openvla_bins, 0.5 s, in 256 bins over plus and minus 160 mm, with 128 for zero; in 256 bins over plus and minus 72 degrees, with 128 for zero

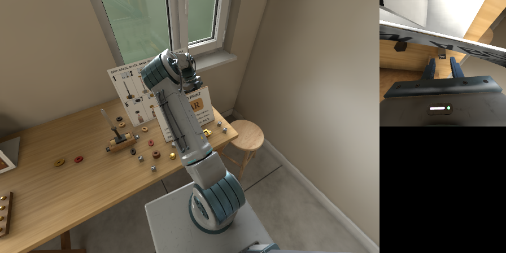R 48 -153 898, 33 76 56, 63 -62 47, 35. Camera 667, 0 -61 -79

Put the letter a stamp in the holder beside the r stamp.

131 138 136 128 128 128 74
